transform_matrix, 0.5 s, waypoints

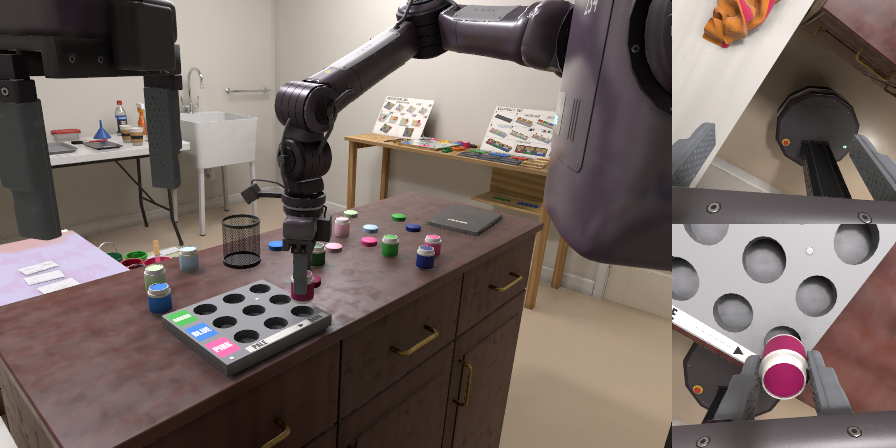R 465 -195 77, 0 0 -100, 17 -98 0, 37. L 450 245 342, 0 0 -100, 0 -100 0, 110. Base. Camera 229 509 429, 24 -92 -32, -97 -26 3
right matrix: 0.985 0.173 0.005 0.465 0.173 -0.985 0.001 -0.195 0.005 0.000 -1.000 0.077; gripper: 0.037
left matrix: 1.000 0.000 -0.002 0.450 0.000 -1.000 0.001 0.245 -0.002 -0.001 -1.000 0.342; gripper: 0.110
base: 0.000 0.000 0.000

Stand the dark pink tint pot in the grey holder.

right matrix: 0.985 0.174 0.003 0.464 0.174 -0.985 0.001 -0.193 0.003 0.000 -1.000 0.058; gripper: 0.000
left matrix: 1.000 0.000 -0.002 0.450 0.000 -1.000 0.000 0.244 -0.002 0.000 -1.000 0.342
base: 0.000 0.000 0.001
